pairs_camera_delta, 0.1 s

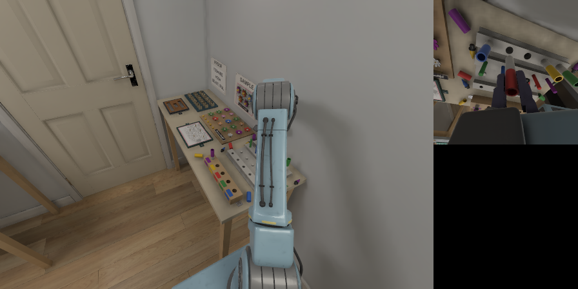R 240 -50 902, 1 74 67, 85 35 -40, 17. Camera 664, 0 -75 -66

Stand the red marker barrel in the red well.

position x=-22 y=-8 z=-31 rotation rx=-0.1 ry=-2.1 rz=-1.8 grip=-6
